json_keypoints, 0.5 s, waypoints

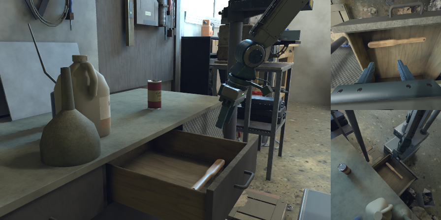R 483 192 198, 29 0 -96, 0 100 0, 56. Camera 210 1006 434, 50 -83 -23, -86 -52 1
{"arm": {"points": [447.8, 191.8, 313.1, 482.6, 153.9, 198.2, 482.8, 230.3, 198.5]}}

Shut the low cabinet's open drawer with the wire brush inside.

{"arm": {"points": [358.1, 259.5, 281.7, 380.7, 223.4, 163.8, 380.9, 295.8, 163.9]}}
